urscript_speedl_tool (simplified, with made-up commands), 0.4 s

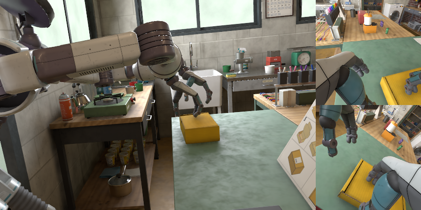R 106 362 1330, -10 100 0, 99 10 2, 65, tips 21 16 153, 30 100 155, 6 101 154. L 183 330 1477, -13 85 -50, -99 -16 -2, 94, tips 21 0 153, 30 -115 155, 5 -115 155. Base. Camera 1280, -2 23 97, 100 9 0

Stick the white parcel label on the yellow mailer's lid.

right: speedl(in_tool([0.001, -0.009, -0.077, 0.00, 0.00, 0.00]), a=5)
right: rq_move(116)
right: set_thumb([0.000, 0.000, 0.000])
right: set_index([0.000, 0.000, 0.000])
right: set_middle([0.000, 0.000, 0.000])
left: speedl(in_tool([0.000, 0.000, 0.000, 0.00, 0.00, 0.00]), a=5)
left: rq_move(53)
left: set_thumb([0.000, 0.000, 0.000])
left: set_index([0.000, 0.000, 0.000])
left: set_middle([0.000, 0.000, 0.000])
set_base([0.000, 0.000, 0.000])
